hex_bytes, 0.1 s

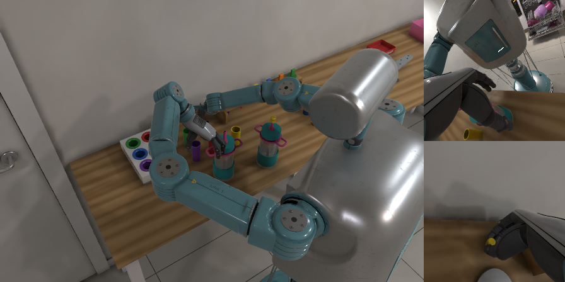R -58 1039 1142, -31 95 2, 7 0 100, 14, tips 15 31 124, 22 59 126, 4 60 125. L -29 850 780, 1 100 -1, -97 1 24, 80, tips 15 1 125, 21 -94 125, 4 -95 125. Base. Camera 1917, 0 72 70, 100 1 0

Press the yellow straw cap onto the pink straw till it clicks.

800800800800800800DC480080080080E8028048007F1803800800800800800800294800800800800800800800800800800800800
